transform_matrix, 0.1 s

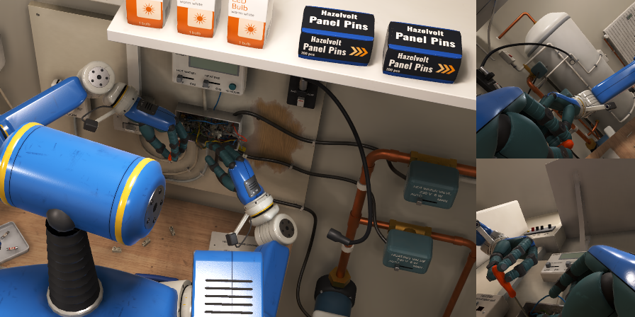R 614 -157 296, 67 75 0, 0 0 100, 15, tips 15 26 124, 15 67 125, 6 44 74. L 588 -75 313, -7 -34 -94, 14 93 -34, 5, tips 15 -36 125, 25 -55 127, 6 -57 126. Camera -590 -215 1515, 70 0 -71, 6 -100 6
right matrix: -0.746 -0.002 0.666 0.614 0.666 -0.004 0.746 -0.157 0.001 1.000 0.004 0.296; gripper: 0.015; thumb: 0.015 0.026 0.124; index: 0.015 0.067 0.125; middle: 0.006 0.044 0.074
left matrix: -0.987 0.140 -0.075 0.588 0.157 0.928 -0.338 -0.075 0.022 -0.345 -0.938 0.313; gripper: 0.005; thumb: 0.015 -0.036 0.125; index: 0.025 -0.055 0.127; middle: 0.006 -0.057 0.126

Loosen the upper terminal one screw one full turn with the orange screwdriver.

right matrix: -0.746 -0.002 0.666 0.614 0.666 -0.004 0.746 -0.157 0.001 1.000 0.005 0.296; index: 0.016 0.068 0.125; middle: 0.006 0.043 0.075
left matrix: -0.986 0.152 -0.068 0.588 0.166 0.927 -0.337 -0.075 0.012 -0.344 -0.939 0.314; gripper: 0.000; thumb: 0.016 -0.054 0.118; index: 0.022 -0.046 0.123; middle: 0.006 -0.049 0.121
